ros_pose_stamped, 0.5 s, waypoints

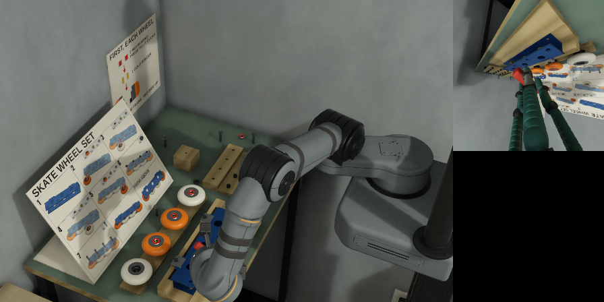R 422 277 122, 42 -64 -65, 28 77 -57, 30. Base. Camera -27 1135 1304, 32 -68 -66, -90 -43 1
pose: {position: {x: 0.4221, y: 0.2769, z: 0.1217}, orientation: {x: 0.064, y: 0.906, z: -0.333, w: 0.253}}
gripper: {position: 0.0296}
base: {forward: 0.0000, left: 0.0000, turn_left: 0.000}

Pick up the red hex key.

pose: {position: {x: 0.3707, y: 0.2357, z: 0.0935}, orientation: {x: -0.195, y: 0.818, z: -0.467, w: 0.271}}
gripper: {position: 0.0000}
